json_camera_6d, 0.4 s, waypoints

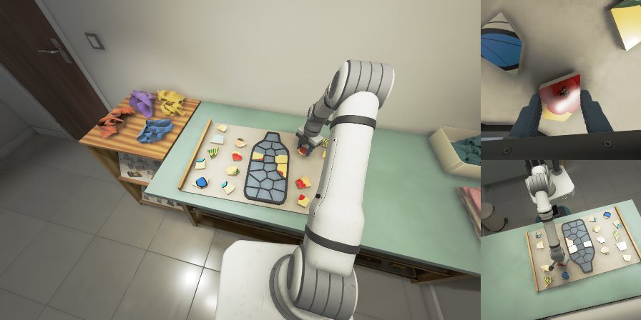R 312 -47 932, 0 62 79, 59 64 -50, 46. Base. Camera 739, 0 -62 -79
{"arm": {"position": [0.312, -0.047, 0.932], "rotation": [0.810, -0.463, 0.361, 0.587, 0.638, -0.499], "gripper": 0.046}, "base": [0.000, 0.000, 0.000]}

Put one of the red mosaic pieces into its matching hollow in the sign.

{"arm": {"position": [0.292, -0.050, 0.896], "rotation": [0.804, -0.469, 0.366, 0.595, 0.631, -0.498], "gripper": 0.029}, "base": [0.000, 0.000, 0.000]}
